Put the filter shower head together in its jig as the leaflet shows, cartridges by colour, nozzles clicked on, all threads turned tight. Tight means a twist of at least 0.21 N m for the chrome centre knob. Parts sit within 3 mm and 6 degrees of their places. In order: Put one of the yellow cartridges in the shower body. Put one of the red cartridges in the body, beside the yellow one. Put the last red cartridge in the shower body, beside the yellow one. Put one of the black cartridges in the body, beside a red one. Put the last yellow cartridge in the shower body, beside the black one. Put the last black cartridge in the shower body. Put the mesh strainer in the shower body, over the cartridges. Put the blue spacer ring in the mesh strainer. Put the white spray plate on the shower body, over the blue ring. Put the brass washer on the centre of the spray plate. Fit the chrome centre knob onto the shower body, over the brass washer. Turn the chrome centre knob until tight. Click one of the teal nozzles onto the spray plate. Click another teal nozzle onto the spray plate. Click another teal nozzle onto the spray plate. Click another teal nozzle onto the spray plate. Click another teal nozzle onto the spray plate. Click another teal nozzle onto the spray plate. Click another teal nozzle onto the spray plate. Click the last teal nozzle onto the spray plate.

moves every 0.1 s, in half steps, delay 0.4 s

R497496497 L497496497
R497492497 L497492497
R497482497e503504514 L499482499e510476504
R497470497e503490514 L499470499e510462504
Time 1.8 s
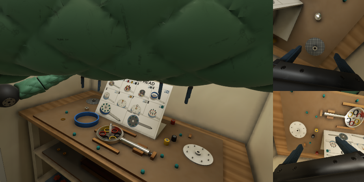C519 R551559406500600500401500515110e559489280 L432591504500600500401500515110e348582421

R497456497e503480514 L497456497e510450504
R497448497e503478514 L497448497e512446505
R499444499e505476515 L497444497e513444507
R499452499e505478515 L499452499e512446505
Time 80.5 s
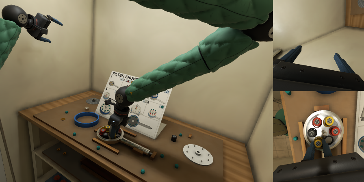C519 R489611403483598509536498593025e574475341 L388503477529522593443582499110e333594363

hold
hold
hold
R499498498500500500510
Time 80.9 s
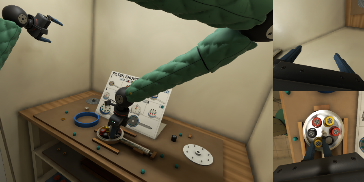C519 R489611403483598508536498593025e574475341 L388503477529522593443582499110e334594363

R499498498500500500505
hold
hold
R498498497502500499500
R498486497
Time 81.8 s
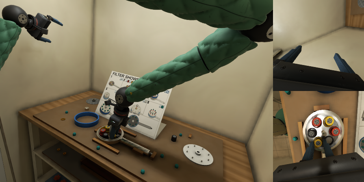C519 R489611403483598508536498593030e574475341 L388503477529522593443582499110e334594363

R502472496492502483500
R502480496489500479500
R503482498489500479500
R502486496492500483500
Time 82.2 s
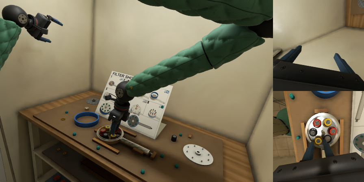C519 R489603403485599508536498593030e575472336 L388503477529522593443582499110e334594363

hold
hold
hold
R506484498500500500510
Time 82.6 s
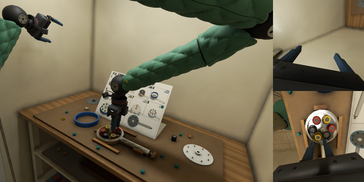C519 R490600403499600500536500593030e574474341 L388503477529522593443582499110e334594363

R520470503500498500500
R556462510500492500500
R591462516500484500500
R613462516500480500500
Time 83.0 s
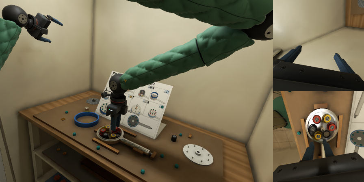C519 R491599403500600500536500593030e574473341 L388503477529522593443582499110e334594363

R625460518500480500500e498472416
R626458519500480500500e498480426
R624458521502480499500e495486438
R625458522502480499500e493488452
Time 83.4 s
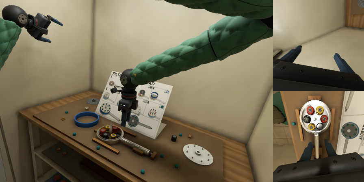C519 R508592406500600500527500596040e575467325 L388503477529522593443582499110e334594363

R625460522500480500500e495494464
R623462519499478498500
R623472519500478497500
R609516517502482499500
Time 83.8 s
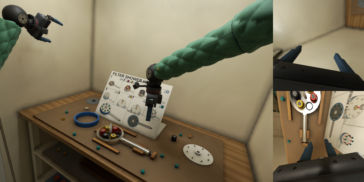C519 R535583410500600500512500599040e574463309 L388503477529522593443582499110e333593363

R589562515502488499500
R549592508
R518604501499498498500
R499592498
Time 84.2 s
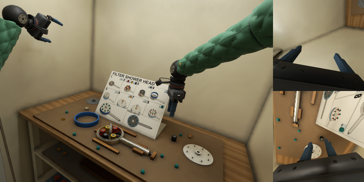C519 R561580415499600500498500600040e574461306 L388503477529522593443582499110e334594364

R495572496
R496548495
R496524495502500499500
R498510497
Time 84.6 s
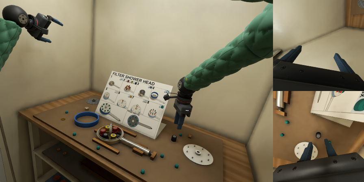C519 R568601416500600499495501600040e575465318 L388503477529522593442582499110e334594364

hold
hold
hold
hold
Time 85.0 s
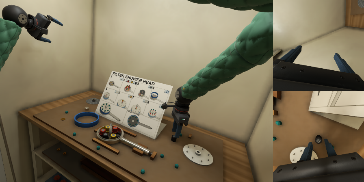C519 R568609416500600500495500600040e575466323 L388503477529522593443582499110e334594364

hold
R496494498
hold
R496494498
hold
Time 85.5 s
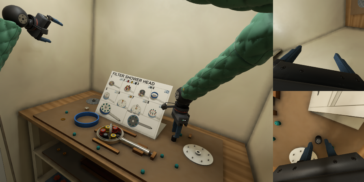C519 R568609416500600500495500600040e575466324 L388503477529522593443582499110e334594364

hold
R499506498
R499516498
R498520497
R498516497
